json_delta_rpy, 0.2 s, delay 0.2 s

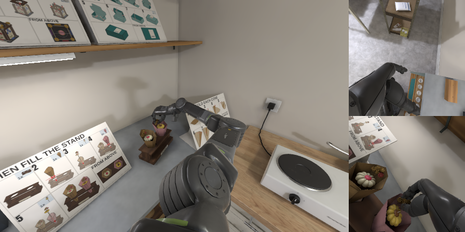R 288 -745 183, 38 -17 -91, 92 6 38, 5, tips 15 35 125, 24 54 126, 6 55 125, -10 41 61, -22 41 55. L 368 411 322, 50 -56 -66, -3 -77 64, 96, tips 15 12 123, 23 -104 125, 7 -106 126, -10 -41 66, -21 -39 60. Base. Head -76 31. Camera 10 -88 653, 20 -83 -52, -97 -24 0

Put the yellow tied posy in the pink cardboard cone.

{"right": {"position": {"x": 0.1, "y": -0.3, "z": -0.7}, "rotation": {"roll": -0.1, "pitch": 0.4, "yaw": 0.0}, "grip": 0.00}}
